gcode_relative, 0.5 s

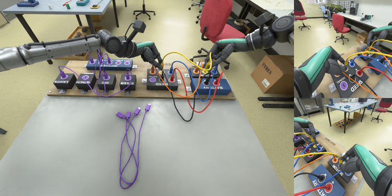R 608 -251 73, -24 52 -82, 93 38 -3, 0, tips 14 36 125, 16 58 126, 7 45 64, -10 43 56, -22 42 52. L 601 -53 76, -15 -64 -76, -95 30 -7, 0, tips 15 -36 125, 16 -56 127, 7 -44 64, -10 -43 56, -22 -42 51. Base. Head 0 40. Camera 163 0 398, 64 0 -77, 0 -100 0

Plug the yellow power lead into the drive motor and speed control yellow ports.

T1 G91 G1 X-0.3 Y-1.1 Z-9.4 A0.5 B-1.4 C0.0 S0.0
T1 M100 (thumb) 0.0 2.5 -1.4
T1 M100 (index) 0.6 -2.9 -1.4
T2 G91 G1 X-0.7 Y-0.3 Z-9.4 A-0.2 B-0.2 C0.0 S0.0
T2 M100 (thumb) 0.9 -3.2 -1.1
T2 M100 (index) 1.1 3.0 -1.7
T2 M100 (middle) 0.0 -1.0 -1.1
